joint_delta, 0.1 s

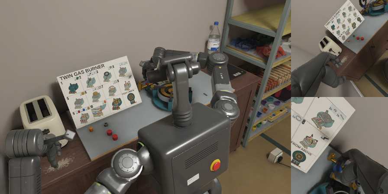R joints 113 43 -98 87 74 -66 48, 640 -225 137, 0 0 -100, 100 0 0, 20, tips 15 29 124, 24 63 125, 6 65 125, -10 43 56, -22 42 51. L joints 124 114 -56 130 118 -103 10, 216 408 258, 0 0 -100, -97 26 0, 34, tips 15 -23 124, 23 -71 126, 6 -71 126, -10 -40 66, -22 -39 60. Torso joints 186. Base. Camera -366 374 847, 71 -40 -59, -53 -85 -5

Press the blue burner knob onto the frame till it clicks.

R478492516386531529389485t501513496i499494498m500493497r500500500l500500500 Lt500501500r500500500l500500500 B500500500
